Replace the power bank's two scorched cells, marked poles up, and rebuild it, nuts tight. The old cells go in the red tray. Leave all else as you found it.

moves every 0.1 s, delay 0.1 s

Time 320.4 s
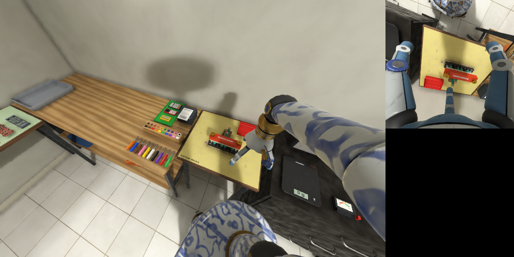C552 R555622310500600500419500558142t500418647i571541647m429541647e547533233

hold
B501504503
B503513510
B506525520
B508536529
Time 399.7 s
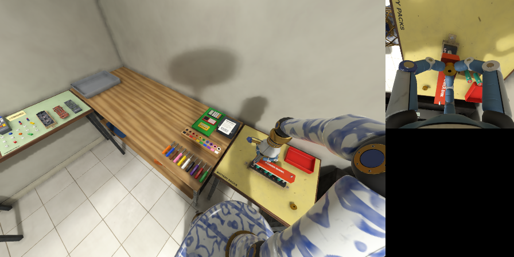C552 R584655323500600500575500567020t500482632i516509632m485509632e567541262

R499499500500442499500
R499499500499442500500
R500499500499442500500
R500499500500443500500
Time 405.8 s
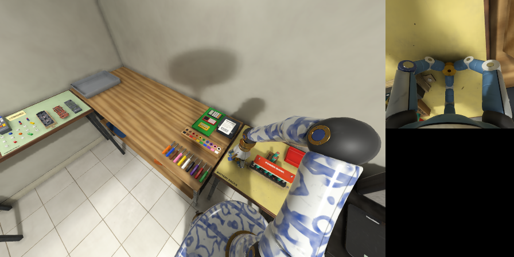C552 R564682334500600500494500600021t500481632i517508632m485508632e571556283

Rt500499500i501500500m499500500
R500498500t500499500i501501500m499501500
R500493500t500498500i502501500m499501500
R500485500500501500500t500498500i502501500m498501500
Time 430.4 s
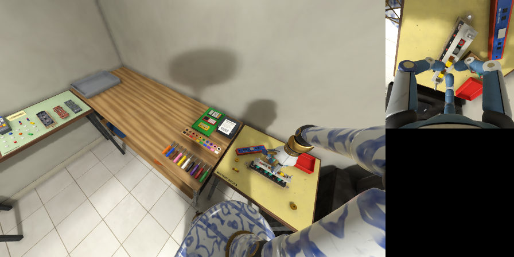C552 R598654313499600500560500580021t500481632i516509632m484509632e571540256

R501507500
R500502500500500500500
hold
hold
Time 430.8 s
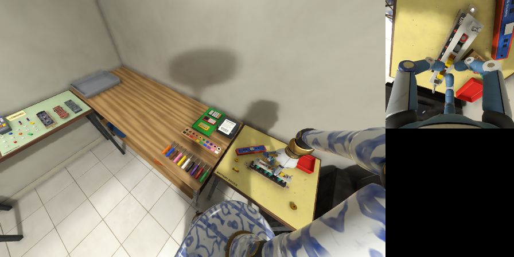C552 R600658312500600500560500580021t500481632i516509632m484509632e573541257

hold
R500506500
R501512500e509504504
R501513500
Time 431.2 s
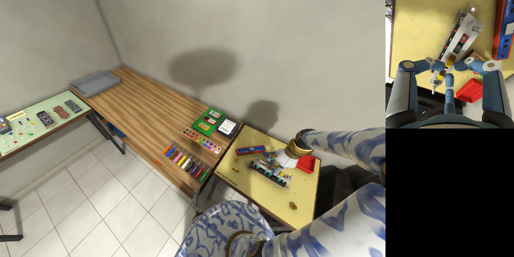C552 R600659313500600500560500580021t500481632i516509632m484509632e574542258

R501510500
hold
R500502500
hold
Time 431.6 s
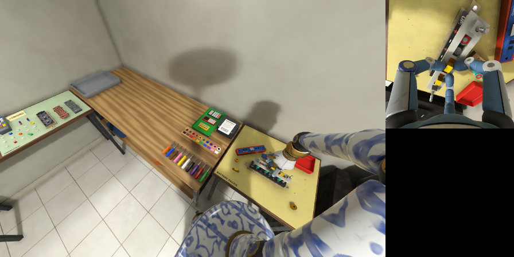C552 R600663313500600500560500580021t500481632i516509632m484509632e576544259

hold
Rt500503500i498499500m502499500
Rt500505500i496498500m504498500
hold
Rt500504500i496498500m504498500
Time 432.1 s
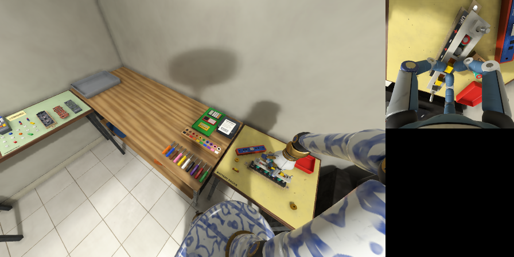C552 R600663313500600500560500580017t500484632i515508632m485509632e576544259

Rt500498500i501500500m504498500
Rt500501499i498498499m502499499
Rt500505496i493496495m506496495
Rt500507496i491495494m507496494
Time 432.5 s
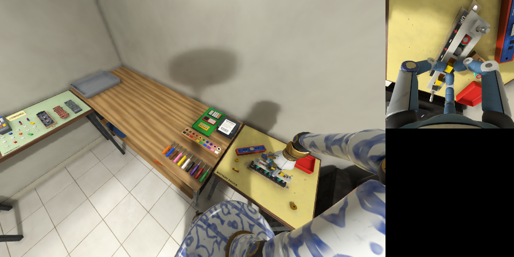C552 R600663313500600500560500580014t500484633i514508633m488507633e576543259

hold
Ri493495495
Rm506496496
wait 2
R500494500
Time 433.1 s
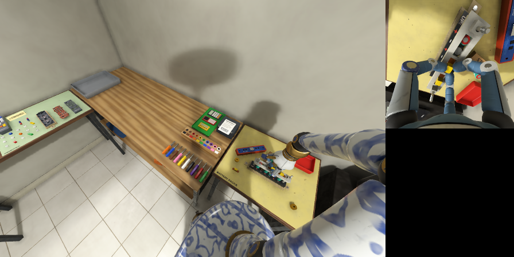C552 R600663313500600500560500580012t500486632i513508632m489507632e576544259

R500487499
R500480493
R502479485
R504485470
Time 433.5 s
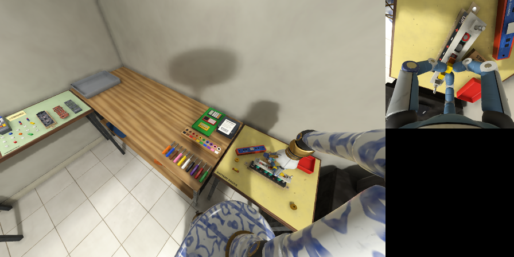C552 R600657311500600500560500580012t500486632i513508632m489507632e574542257

R506494456
R506503449
R506510451i492493494
R505523460i493494494m505496496
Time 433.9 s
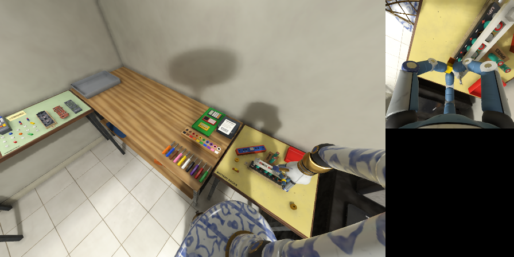C552 R602655296500600501560500580012t500486632i513508632m489507632e568537247

R503536471i492494494m506496496
R502544485t500507496i491493493m507495495
R501544494t500508495i490492492m508494494
R500536499
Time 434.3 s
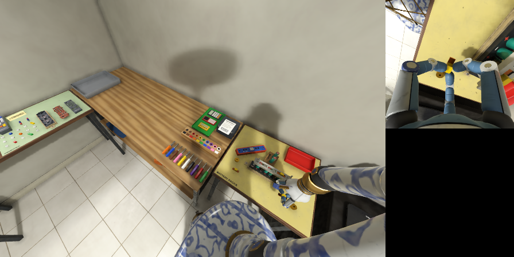C552 R604669283499600500560500580012t500486632i513508632m489506631e575539248

R499526500
R499515500
R500508500t500507496i491493493m507496495
R500503500t500505497i493494495m505496497
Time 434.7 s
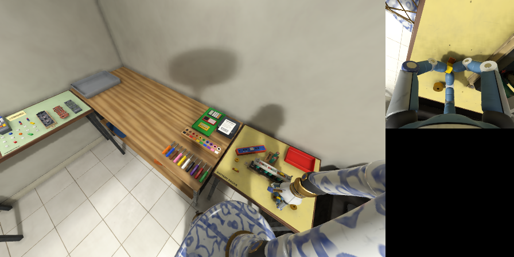C552 R604681282500600500560500580012t500486632i513508632m489506631e583545255

R500501500
R500500500i493494494
hold
Rt500504498i494495496m504497498
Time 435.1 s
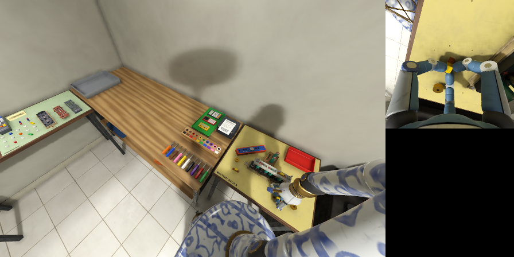C552 R604682282500600500560500580012t500485632i513507632m489506632e583545255

R500500500t500501499i498498499m501499499
R500501500t500499500i500501500m499500500
Rt500499500i501501500m499501500
Rt500498500i502501500m498501500
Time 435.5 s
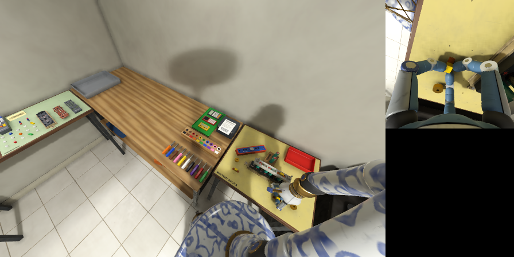C552 R604682282500600500560500580014t500484632i513508632m488507632e584545256

Rt500498500i503501500m498501500
R500499500t500498500
R500492500m497501500
R500484500m497501500
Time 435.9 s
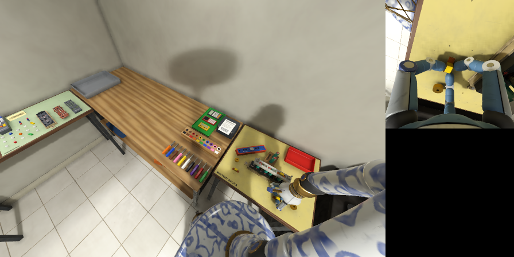C552 R604682282500600500560500580019t500482632i516509632m486508632e584545256

R500474500m498501500
R500465500
R501456500
R501451502
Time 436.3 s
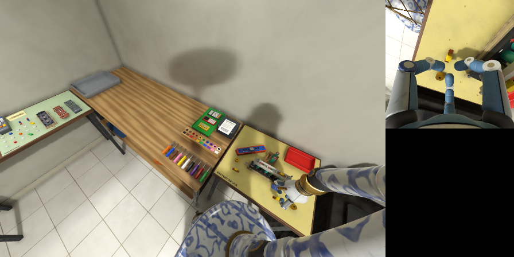C552 R604670282500600500560500580021t500481632i516509632m484509632e576540249

R503452514
R505460527
R509476541
R511492548
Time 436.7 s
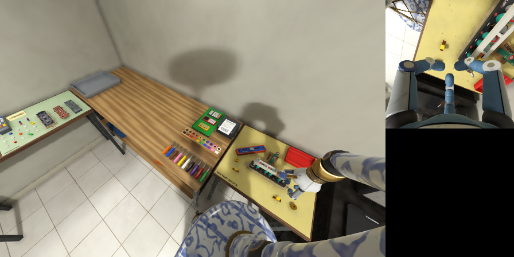C552 R606651290500600500560500580021t500481632i516509632m484509632e565535243

R509508542
R506518530
R503519516
R501514506
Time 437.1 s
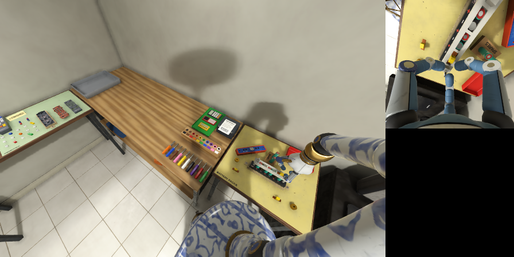C552 R609655305499600499560501580021t500481632i516509632m484509632e574540252

R500507500
hold
R500500500
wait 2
R501506500
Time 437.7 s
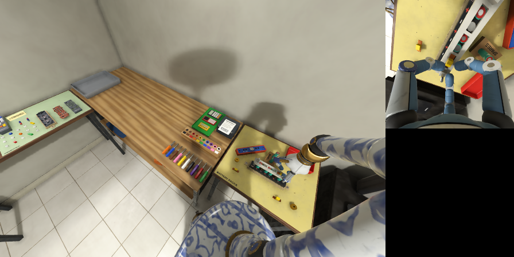C552 R609658306500600500560500580021t500481632i516509632m484509632e576541254

R501511500
R501513501
R500510500
R500506500
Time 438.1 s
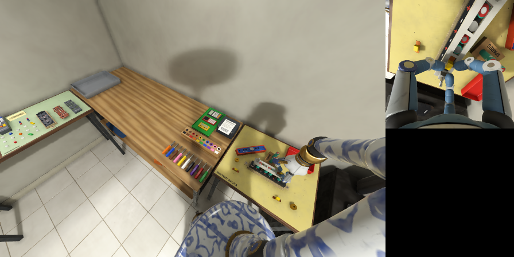C552 R609661306500600500560500580021t500481632i516509632m484509632e578543256

hold
hold
hold
Rt500505500i496498500m504498500
hold
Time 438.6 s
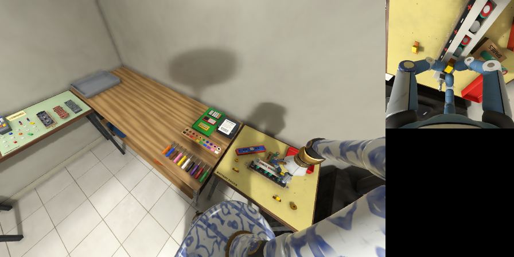C552 R609663306500600500560500580021t500482632i516509632m484509632e579543256

Rt500505500i496498500
Rt500499500i500500499m504498500
Rt500502498i496497497m504498498
Rt500505496i491495494m508496494
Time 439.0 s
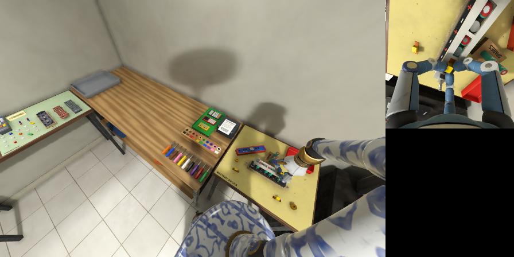C552 R609663306500600500560500580015t500485633i514508633m488507633e579543256

Rt500506496
Ri493496495m506496495
hold
hold
R500494500m506497496
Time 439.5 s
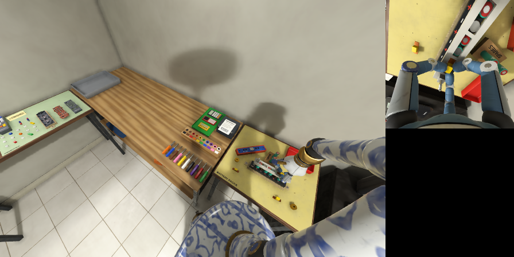C552 R609663306500600500560500580012t500486632i513508632m488507631e579543256

R500487500
R500478499
R502471497
R510464491
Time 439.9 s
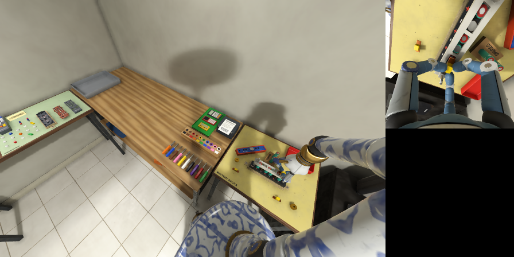C552 R609660306500600500560500580012t500486632i513507632m489507631e576542254

R518463483t500506497i492494495m506496496
R527472473t500507496i491494493m508495494
R533485467i490493493m509494494
R535499465
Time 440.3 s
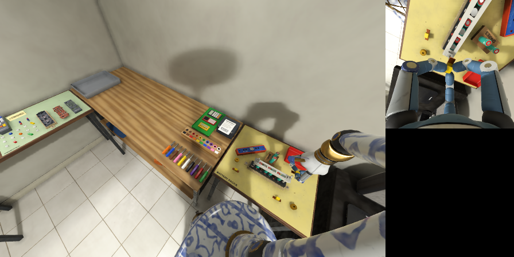C552 R614645301500600501560500580012t500486632i513507632m489507631e571538247

R534511466
R528526472t500505497i493495495m505496496e523508497
R521539480499500499500t500506497e528512501
R511547489t500507496i492494494m507495495
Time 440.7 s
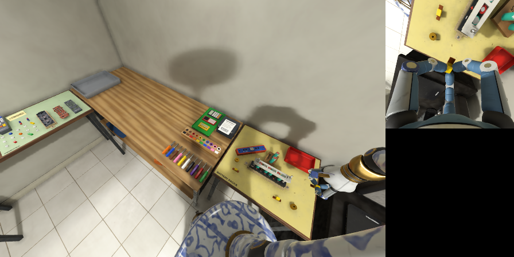C552 R630648286499600501560500580012t500486632i513507632m489506631e577539244

R503550496i491493493m508495494
R500550500t500508495i490493492m509494493
R499547501
R499537500i490493493
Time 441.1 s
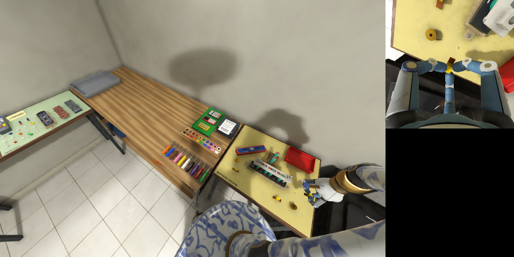C552 R633666283500600500560500580012t500486632i513507632m489506631e590546248

R499526500
R500515500
R500508500t500505497i494495495m505496496
R500503500
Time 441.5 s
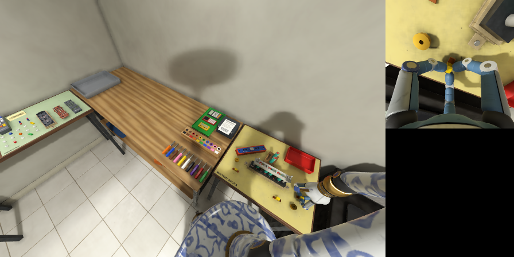C552 R633681283500600500560500580012t500486632i513507632m489506631e596552252

hold
hold
R500500500t500503498i497497498m503498498
R500501500t500501500i499500500m501500500
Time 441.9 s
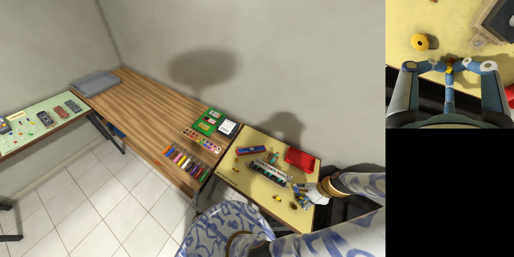C552 R633682283500600500560500580012t500486632i513507632m489506631e597552253

Rt500499500i501501500m499500500
Rt500498500i501501500m498501500
Rt500497500i502501500
R500499500t500497500i503501500m497501500
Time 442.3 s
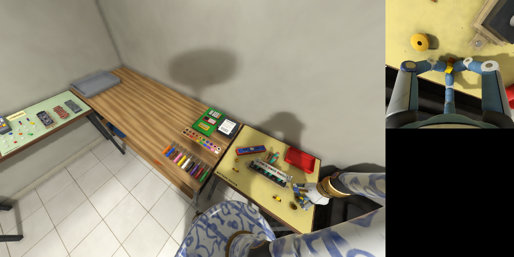C552 R633682283500600500560500580016t500484632i514508632m487507632e597553253

R500493500t500492500i507504500m492504500
R500484500t500487501i511507500m488507500
R500475500t500485504i515509506m485509506
R499467500t500488506m488508507
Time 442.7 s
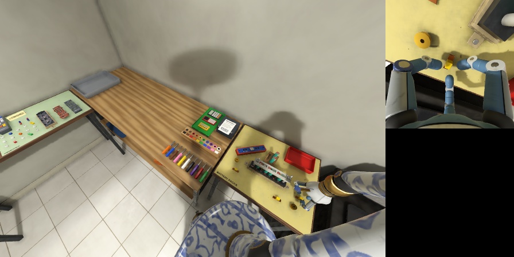C552 R633679283500600500560500580031t500475633i520512632m480511632e595551252

R498459502
R495454505
R487456513
R478463522m499500500
